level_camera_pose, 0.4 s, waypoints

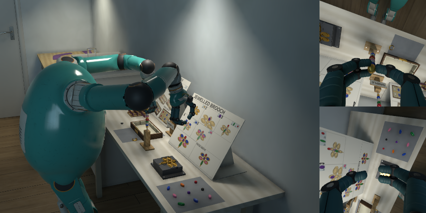R 123 577 1408, 33 94 6, -70 29 -65, 22, tips 0 -20 130, 12 19 131, -12 19 130. L -53 652 1708, 0 100 0, -62 0 79, 5, tips 0 13 130, 12 -10 131, -12 -9 131. Base. Camera 846, 1 34 94, 100 -2 0
R531644602533594506430529435022t500500500i500500500m500500500 L487663677500600500438500579005t500500500i500500500m500500500 B500500500

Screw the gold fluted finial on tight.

Ri500499500 L487663677500600500406500535013t500505500i500496500m500496500
